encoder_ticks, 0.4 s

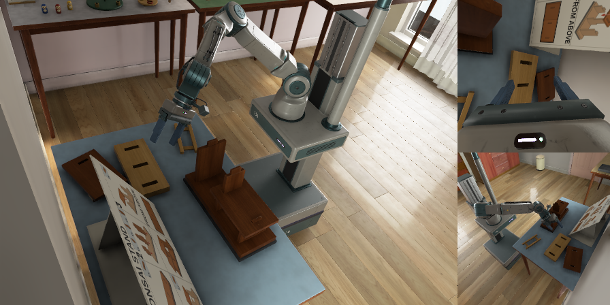R joints 32 52 78 90 -73 49 -50, 706 173 163, 55 25 -80, 76 25 60, 83. Torso joints 399. Base. Camera 1017 955 939, -42 -59 -69, -87 47 14
2417,2645,2939,3073,1221,2601,1484,83,399,0,0,2048

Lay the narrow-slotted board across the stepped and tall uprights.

2344,2644,2697,2958,1469,2440,1242,83,400,0,0,2048
